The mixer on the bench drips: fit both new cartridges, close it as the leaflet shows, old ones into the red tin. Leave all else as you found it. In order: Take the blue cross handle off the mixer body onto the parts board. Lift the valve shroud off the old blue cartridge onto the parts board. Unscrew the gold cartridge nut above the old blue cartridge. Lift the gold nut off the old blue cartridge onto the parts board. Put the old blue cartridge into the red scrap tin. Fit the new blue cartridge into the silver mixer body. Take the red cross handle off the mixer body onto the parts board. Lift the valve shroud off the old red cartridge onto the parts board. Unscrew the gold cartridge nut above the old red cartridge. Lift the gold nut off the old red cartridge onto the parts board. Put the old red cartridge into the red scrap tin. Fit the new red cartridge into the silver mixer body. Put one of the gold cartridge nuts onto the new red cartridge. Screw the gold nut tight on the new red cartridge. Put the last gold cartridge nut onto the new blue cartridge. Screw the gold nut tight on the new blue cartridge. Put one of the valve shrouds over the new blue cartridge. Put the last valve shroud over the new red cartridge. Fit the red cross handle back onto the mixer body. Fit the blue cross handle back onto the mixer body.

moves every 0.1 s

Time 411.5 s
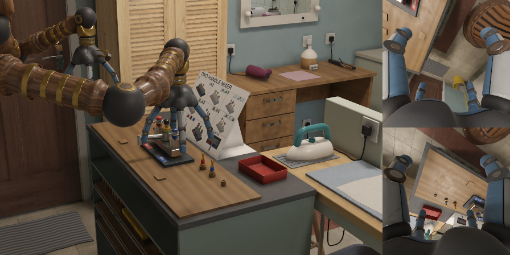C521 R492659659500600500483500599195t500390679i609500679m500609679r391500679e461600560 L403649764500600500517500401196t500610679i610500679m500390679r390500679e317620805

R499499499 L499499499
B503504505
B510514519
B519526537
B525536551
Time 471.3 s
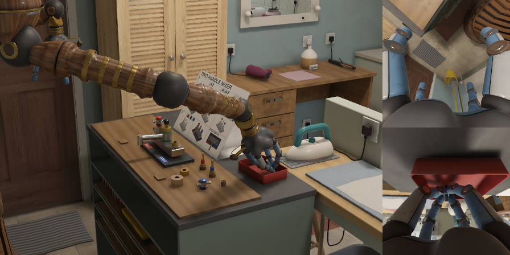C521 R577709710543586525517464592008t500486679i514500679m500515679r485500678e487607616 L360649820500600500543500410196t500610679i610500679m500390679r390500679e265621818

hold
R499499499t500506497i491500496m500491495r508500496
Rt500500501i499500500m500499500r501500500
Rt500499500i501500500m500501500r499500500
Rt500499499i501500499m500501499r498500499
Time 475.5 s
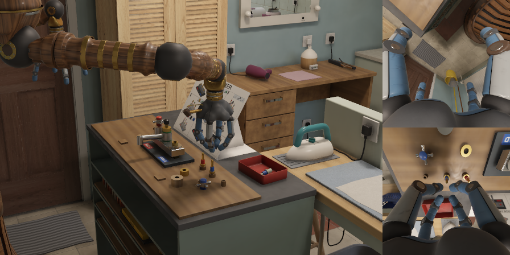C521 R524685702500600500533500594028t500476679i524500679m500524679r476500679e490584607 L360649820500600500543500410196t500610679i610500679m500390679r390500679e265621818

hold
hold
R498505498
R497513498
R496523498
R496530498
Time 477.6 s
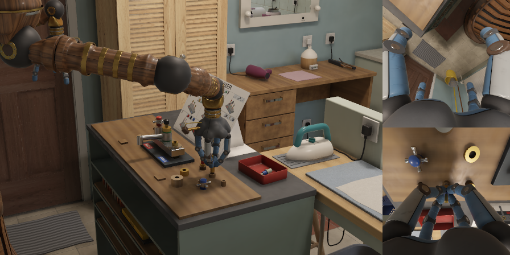C521 R523699702500600500533500594009t500486678i515500679m500515679r486500678e489593609 L360649820500600500543500410196t500610679i610500679m500390679r390500679e265621818

R494456505t500509494i485500491m500485491r514500492e503476501
R488455510t500511494i483500490m500483490r516500491e503478505
R482459518t500512493i481500489m501482489r517500489e503480510
R476465524r518500489e504481518
R471473529 Le502499502
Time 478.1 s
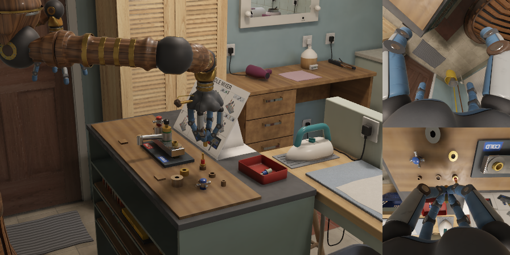C521 R515677710501600501533499594009t500486678i514500679m500514678r486500678e491580611 L360649820500600500543500410196t500610679i610500679m500390679r390500679e265621818

R468481532
R467488534
R465494534
R466497534e501502535
R467501533e500502535
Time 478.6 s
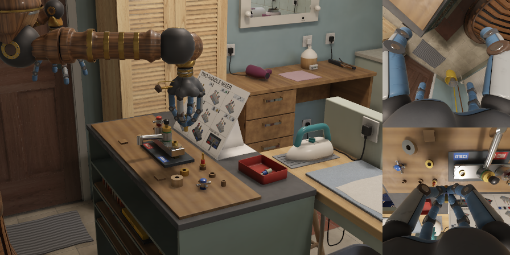C521 R496671730500600500533500594009t500486678i514500679m500514678r486500678e492577628 L360649820500600500543500410196t500610679i610500679m500390679r390500679e265621818

R473505527e499505529
R480508519
R489512509
R496516501
R499515498
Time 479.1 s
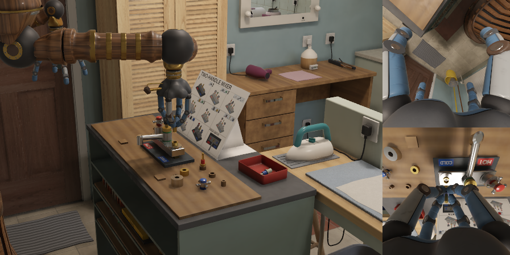C521 R487677739500600500533500594009t500486678i514500679m500514678r486500678e492581637 L360649820500600500543500410196t500610679i610500679m500390679r390500679e265621818

R500512498
R500506499
hold
R499499499
hold
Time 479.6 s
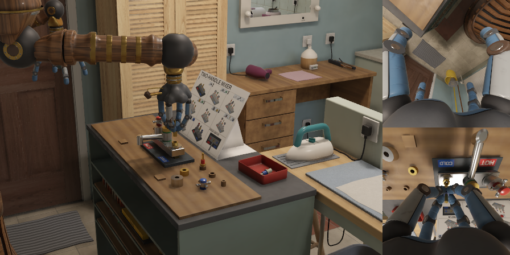C521 R487680739500600500533500594009t500486678i514500679m500514678r486500678e491584638 L360649820500600500543500410196t500610679i610500679m500390679r390500679e265621818

hold
hold
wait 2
R499504499
R499509499
R499511499e499506506
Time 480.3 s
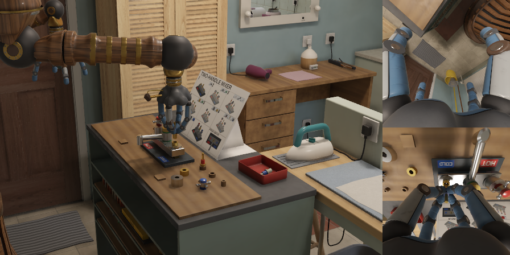C521 R487683739500600500533500594009t500486678i514500679m500514678r486500678e491585638 L360649820500600500543500410196t500610679i610500679m500390679r390500679e265621818

R499509498e499504505
R499508498t500513493i481499489r517500490e499505504
R499508498e499507504
R499509499e499508504
R500510499e499507503
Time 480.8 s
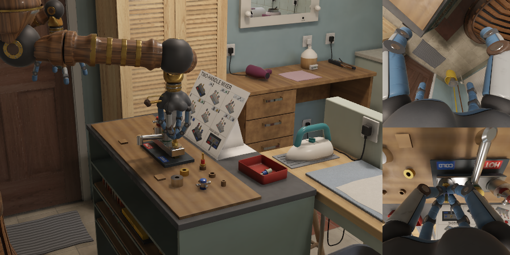C521 R487689739500600500533500594008t500486678i514500679m500514679r486500678e491588639 L360649820500600500543500410196t500610679i610500679m500390679r390500679e265621818

R500509498e499507504
R500507498e499506504
R499504498e500502502
Re500501502
hold
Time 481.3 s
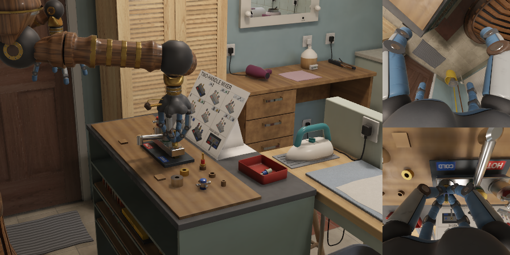C521 R487691739500600500533500594008t500486678i514500679m500514679r486500678e491589639 L360649820500600500543500410196t500610679i610500679m500390679r390500679e265621818

hold
Rt500509495i485499492m501486493r513500493
R500500499t500503499i495500498m500495498r505500498
Rt500499500i501500500m500501500r499500500
Rt500499500
Rt500498499i502500499m500502499r498500499
Rt500498499i502500499m500502499r498500499
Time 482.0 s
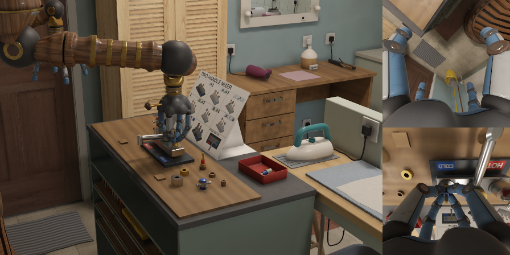C521 R487692739500600500533500594013t500483678i517500679m500517678r484500678e491589639 L360649820500600500543500410196t500610679i610500679m500390679r390500679e265621818

R499498498t500495500i506500500m500506500r494500500
R499496498t500489500i511500500m500511500r489500500
R499490499r490500501
R500483499m500506501
R500474498t500498501
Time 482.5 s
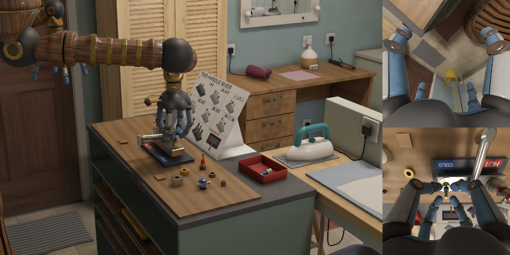C521 R487686739500600500533500594035t500472678i528500678m500527679r473500679e491587639 L360649820500600500543500410196t500610679i610500679m500390679r390500679e265621818

R499466499e501482501
R497459503e501476503
R494458509e500477510
R488463522e498484521
R483469533e495487534
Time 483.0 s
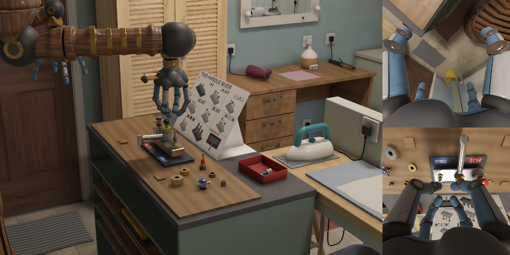C521 R484665747500600501533499594036t500472679i528500678m500528679r472500679e491576642 L360649820500600500543500410196t500610679i610500679m500390679r390500679e265621818

R480480540e492492544
R478488544e490500546
R478494543e488503545
R479501539e486503545
R483507530
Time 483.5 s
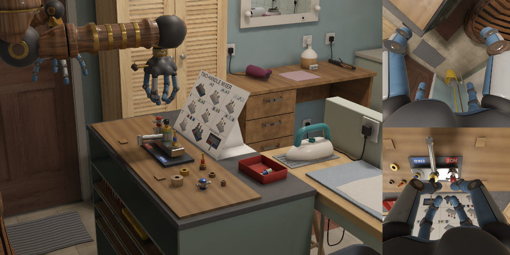C521 R472662770500600499533501594036t500472679i528500678m500528679r472500679e485574666 L360649820500600500543500410196t500610679i610500679m500390679r390500679e265621818

R489509520
R495513509
R499512501
R500507498
hold
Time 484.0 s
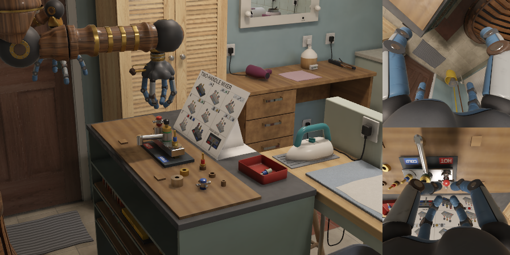C521 R470667774500600500533500594036t500472679i528500678m500528679r472500679e483579672 L360649820500600500543500410196t500610679i610500679m500390679r390500679e265621818

hold
hold
hold
R499505498
R499512498
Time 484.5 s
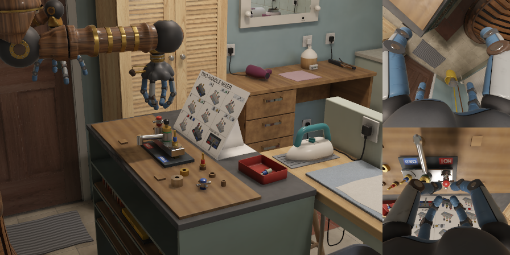C521 R470669774500600500533500594036t500472679i528500678m500528679r472500679e483579672 L360649820500600500543500410196t500610679i610500679m500390679r390500679e265621818

R499521498e498511504
R498527498e497513506
R498529498500499500500
R499527499
R499522498
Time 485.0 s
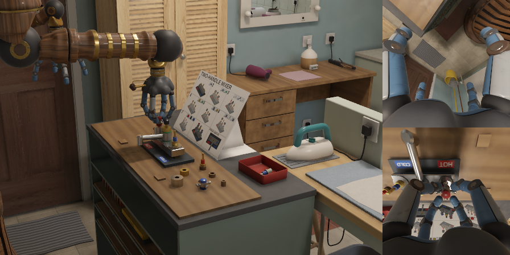C521 R470684774500600500532500595036t500472679i528500678m500528679r472500679e482587673 L360649820500600500543500410196t500610679i610500679m500390679r390500679e265621818

R500513498
R500505498
hold
hold
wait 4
Rt500506499i496500500m500494499r505500500
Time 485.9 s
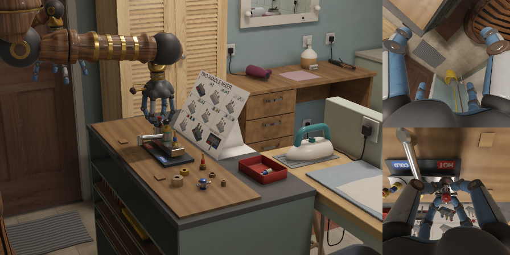C521 R470686774500600500532500595035t500472679i528500678m500527679r473500679e482590673 L360649820500600500543500410196t500610679i610500679m500390679r390500679e265621818

hold
Rt500505500i496500500m500495500r505500500
Rt500504500i496500500m500496500r505500500
Rt500504500i496500500m500496500r505500500
Rt500505500i495500500m500495500r505500500
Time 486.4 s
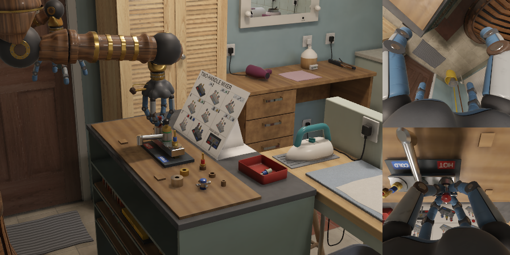C521 R470686774500600500532500595021t500480679i522500679m500521679r479500680e482590673 L360649820500600500543500410196t500610679i610500679m500390679r390500679e265621818

Rt500499500i495500500m501500500r501500500
R499499499t500501499i499500500m500498499r502500499
R499498499t500506497i493500496m500491495r510500495
R499492498t500511495i488500493m500485493r516500492
R499484498i487500493m500485492r516500492e500491503
R499478499e500487503
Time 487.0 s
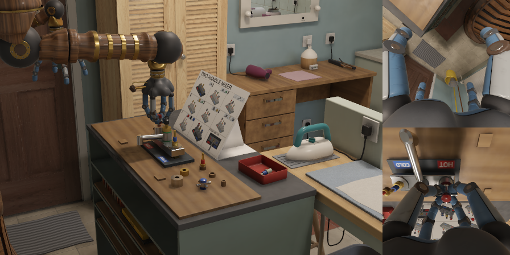C521 R470683774500600500532500595019t500481679i520500679m500519679r481500679e482587673 L360649820500600500543500410196t500610679i610500679m500390679r390500679e265621818

R497477501e499488504
R489482507t500510495i487500493m499485492r515500492e496492510
R481488515t500511494i486500492m499484491r516500491e491496521
R472492525t500510495i488500493m499486493r514499492e485499530
R465494532t500511494i486500492m499484491r516499491e480501536
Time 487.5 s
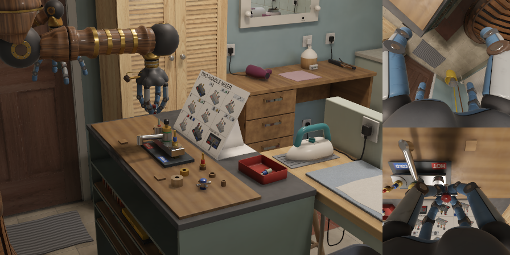C521 R462675781500600500532500595018t500481679i519500678m500519679r481500679e479583680 L360649820500600500543500410196t500610679i610500679m500390679r390500679e265621818

R461498533t500512493i484500491m499482490r518499489e476504540
R461500532t500513493i482500490m499481489r520500489e475505537
R461501533e472505538
R461503533e469507538
R461506533e466509538
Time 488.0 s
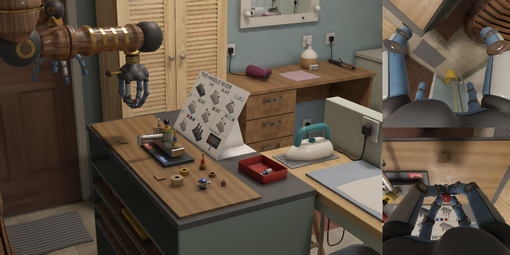C521 R440676801500600499532501595018t500481679i519500678m500519679r481500679e464585701 L360649820500600500543500410196t500610679i610500679m500390679r390500679e265621819

R462510532e464511536
R463517531e461514534
R465522530e459516531
R469529526e458520528
R474535522e457524525
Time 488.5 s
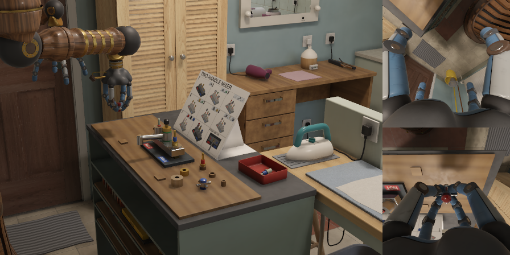C521 R421687819500600499532501595018t500481679i519500678m500519679r482500679e443593719 L360649820500600500543500410196t500610679i610500679m500390679r390500679e265621819

R480540516e460527519
R486543510e464528514
R493538504e472524509
R498529500e480518505
R501519499
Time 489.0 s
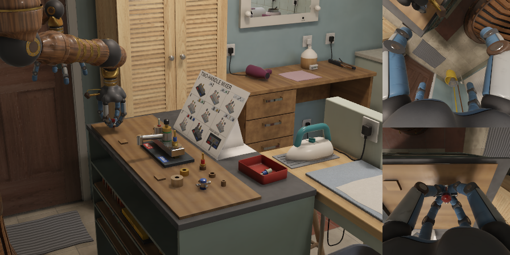C521 R414708825500600499532501595018t500481679i519500678m500519679r482500679e426605726 L360649820500600500543500410196t500610679i610500679m500390679r390500679e266620819

R501511498
R499504498
R499501498
hold
hold
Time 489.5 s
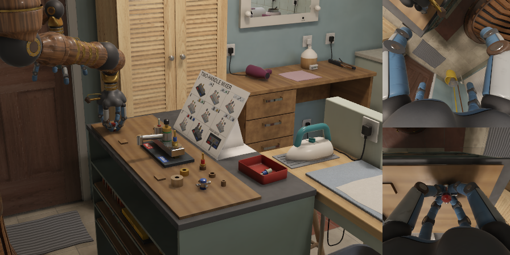C521 R414712825500600500532500595018t500481679i519500678m500519679r482500679e425607726 L360649820500600500543500410196t500610679i610500679m500390679r390500679e265621819

Ri482501490r520498489
hold
Rt500507497i491500495m499490495r510499495
R500498498t500501500i500499500m500499500r500501500
Rt500499500i501500500m500501500r499500500
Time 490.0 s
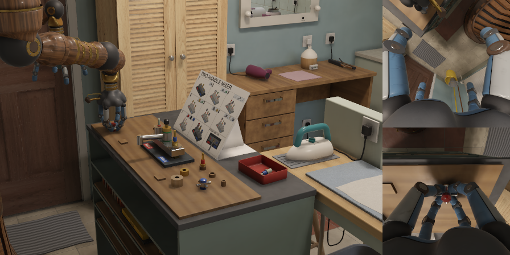C521 R414711825500600500532500595019t500480679i520500679m500520679r481500679e425607726 L360649820500600500543500410196t500610679i610500679m500390679r390500679e265621819

R499498498t500499500i501500500m500502500r499500500
Rt500498499i501500499m500502499r498500499
Rt500498499i502500499m500502499r498500499
R500498498t500492500i508500500m500508500r491500500
R500497498t500488500i512500501m500512500r487500500
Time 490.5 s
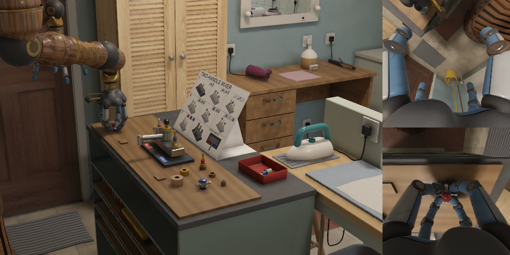C521 R414711825500600500532500595033t500474679i526500678m500526679r474500679e425607726 L360649820500600500543500410196t500610679i610500679m500390679r390500679e266621819

R499494498r490500500
R499487498
R499478498t500498500i503500500m500503500r497500500
R500468498t500497500i503500500m500504500r496500500
R503460495i503500500e514478499
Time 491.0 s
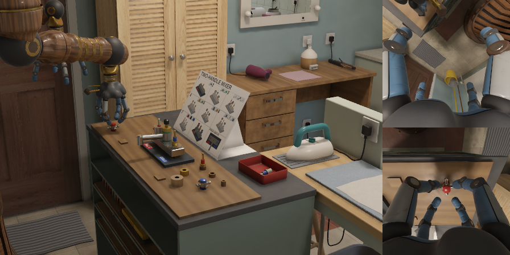C521 R414700825500600500532500595051t500465679i535500679m500536678r465500679e430602725 L360649820500600500543500410196t500610679i610500679m500390679r390500679e265621819

R508456490e521474495
R516457483
R524462476
R530469471
R534477468e534486475
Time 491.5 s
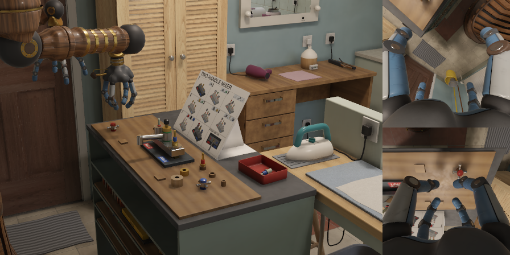C521 R426680813501600501532499595054t500464679i537500679m500537678r463500679e450590714 L360649820500600500543500410196t500610679i610500679m500390679r390500679e265621819

R536484466e533488471
R537488465e531492470
R537491464e529495469
R538495463e527497469
R538497464499501500500e524498469
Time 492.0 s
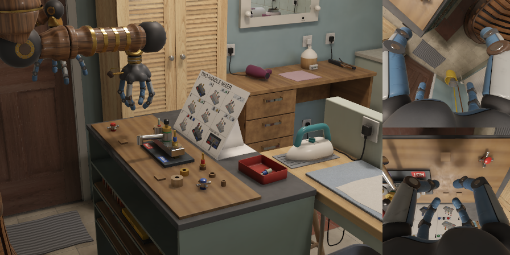C521 R447675794500600501533499595054t500464679i537500679m500537678r463500679e469584695 L360649820500600500543500410196t500610679i610500679m500390679r390500679e265621818

R538498464e522499469
R538500464e520499469
R537502465e518501468
R532503470e514503472
R523508476e509506481
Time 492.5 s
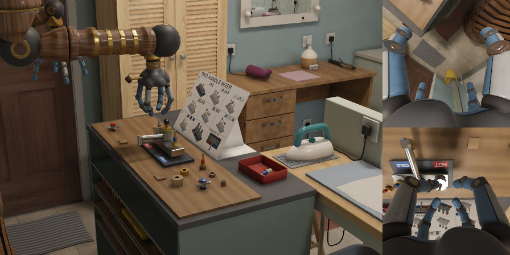C521 R467676776500600501533499594054t500464679i537500679m500537678r463500679e481584676 L360649820500600500543500410196t500610679i610500679m500390679r390500679e265621818

R514512484e504507491
R506517493e500510498
R501524498e496515506
R499531499e495517506
R499529499
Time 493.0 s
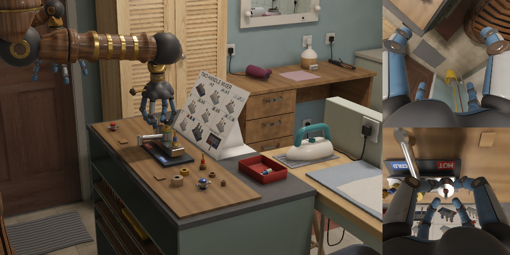C521 R469690774500600500533500594054t500464679i537500679m500537678r463500679e481590674 L360649820500600500543500410196t500610679i610500679m500390679r390500679e265621818

R499521498
R500511498
hold
R499500499
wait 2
Rt500504500i495500500m500496500r505500500
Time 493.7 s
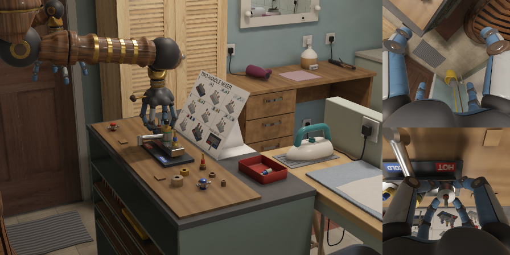C521 R470694774500600500533500594054t500464679i537500679m500537678r463500679e480594674 L360649820500600500543500410196t500610679i610500679m500390679r390500679e265621818

hold
Rt500504500i495500500m500496500r505500500
Rt500504500i494500500m500496500r505500500
Rt500504500i495500500m500496500r505500500
Rt500504500i494500500m500496500r501500500
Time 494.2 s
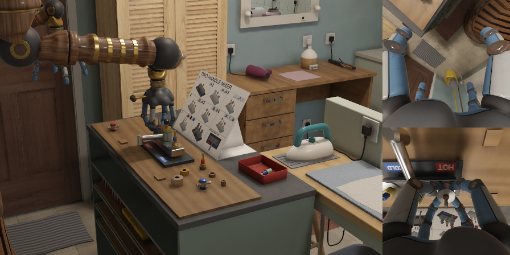C521 R470694774500600500533500594041t500470679i530500680m500531679r469500680e480594674 L360649820500600500543500410196t500610679i610500679m500390679r390500679e265621818

Rt500499500i499500499m500496500
Rt500503498i494500497m500497498r506500497
R500498498t500507496i488500494m500491495r513500494
R499492498t500511496i485500493m500488494r516500493
R499483499t500511496i483500493m500486494r517500493
R500474499t500511495i481500491m500485493r519499492e502484500
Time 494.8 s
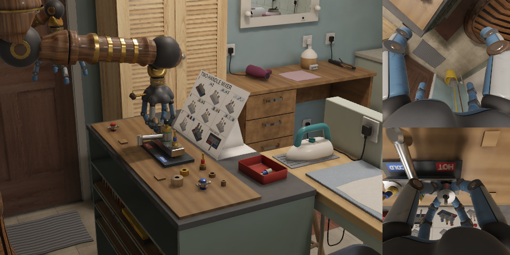C521 R469691774500600500533500594038t500471679i528500679m500529678r471501679e481592674 L360649820500600500543500410196t500610679i610500679m500390679r390500679e265621818

R500466498t500512494i480500490m500483492r520499491
R499461499r520499490
R497461501
R489466507e496482511
R479471515e491483521
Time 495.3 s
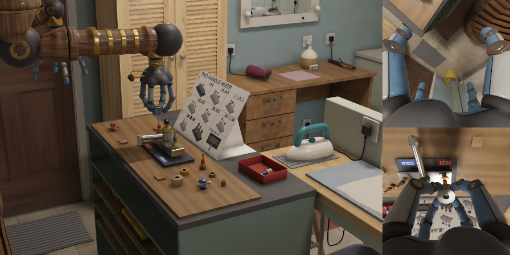C521 R467671776500600500533499594038t500472678i528500679m500529678r471500679e482581674 L360649820500600500543500410196t500610679i610500679m500390679r390500679e265621818

R470480523e486491529
R462491528e482500534
R460500530e478505538
R461506529e476507538
R463513528e475511535
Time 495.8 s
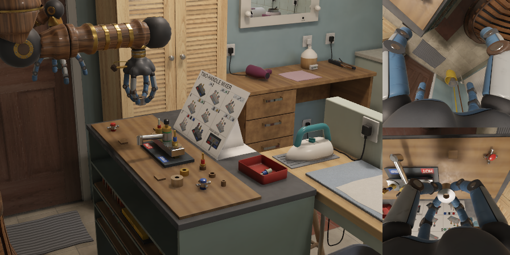C521 R448668792500600499533500594038t500472678i528500679m500529678r471500679e472580691 L360649820500600500543500410196t500610679i610500679m500390679r390500679e265621818

R465521526e474516533
R469528522e475521528
R473535519e475522526
R479541515e477526520
R485545510501500500500e479529516
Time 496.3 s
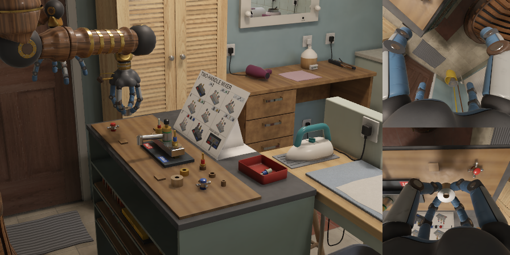C521 R432685804500600499533501594038t500472678i528500679m500529678r471500679e458591706 L360649820500600500543500410196t500610679i610500679m500390679r390500679e265621819

R490546506e481528512
R494544503i480499490r520501490e483527509
R497536501e486522507
R499527499e491517502
R500517498e494512501
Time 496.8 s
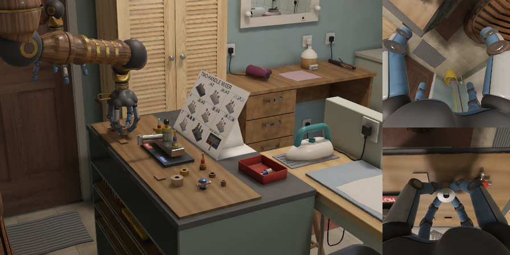C521 R428708807500600499533501594038t500472678i528499679m500529678r471501679e451603710 L360649820500600500543500410196t500610679i610500679m500390679r390500679e265621819

R500510498e495507502
R500505498
hold
hold
hold
Rt500506497i490501495m500491496r510500495
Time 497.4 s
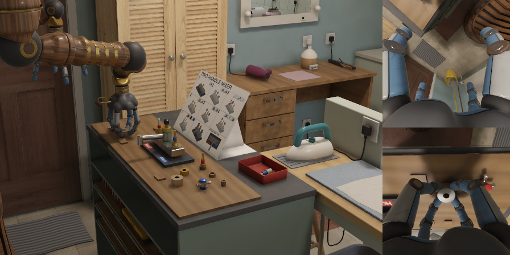C521 R429710807500600500533500594039t500471678i529499679m500530678r470501679e450605710 L360649820500600500543500410196t500610679i610500679m500390679r390500679e265621819

R500501498t500501500i499500500m500499500r501500500
Rt500499500i501500500m500501500r499500500
Rt500499500i501500500m500501500r499500500
Rt500498500i502500500m500502500r498500500
Rt500497500i502500500m500503500r498500500
Rt500494500i507501500m500506500r494500500
R499496498m500505500
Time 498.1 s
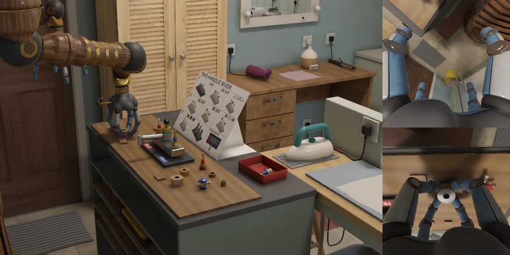C521 R429711807500600500533500594048t500467679i533499679m500534678r467501679e450605710 L360649820500600500543500410196t500610679i610500679m500390679r390500679e265621819

R499489499i504501500m500502501
R500481499t500503501i496500500m500498501r504499500
R501470498500501500500t500505500m500496500
R502460496500503500500t500505500i495500500m500495500r505500500e509478498
R507454492500511500500t500504499i494500498m500493498r506500498e514473493
